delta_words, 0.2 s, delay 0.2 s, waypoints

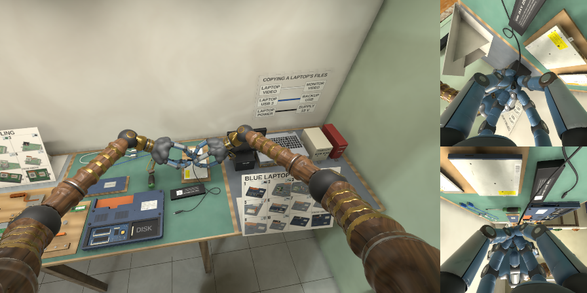R -117 797 638, -81 57 -10, -32 -58 -75, 3, tips 0 -9 177, 14 -1 179, 1 13 177, -15 -2 179. L -157 774 634, 82 57 9, -57 82 0, 29, tips 0 25 179, 24 0 179, 0 -24 179, -24 0 179. Base. Camera 952, 0 73 68, 100 0 0

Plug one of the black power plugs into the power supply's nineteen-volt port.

R right 1 tipright 1 close 2t500504498i490501494m499493496r510502494 L left 3 near 2 tipaway 1 ccw 1 tipright 1 close 1t500500500i500500500m500500500r500500500
